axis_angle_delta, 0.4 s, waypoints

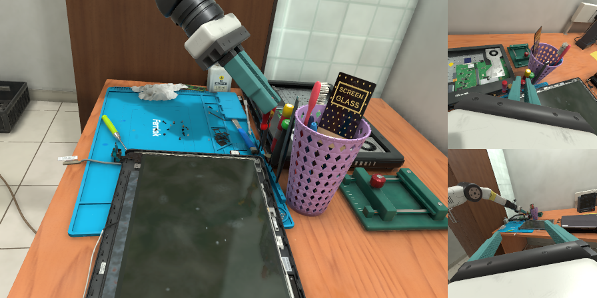R 562 -24 256, 30 95 -7, 95 -30 1, 110. L 806 687 123, 75 23 -62, 29 -96 0, 11. Camera 1041 243 343, -48 69 -54, 77 62 12

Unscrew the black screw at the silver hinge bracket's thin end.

right position: 0.0 0.0 0.0; rotation: 0.70 -0.70 -0.16 0.1
left position: 0.0 0.0 -0.3; rotation: -0.01 0.02 -1.00 8.7; gripper: 0.0
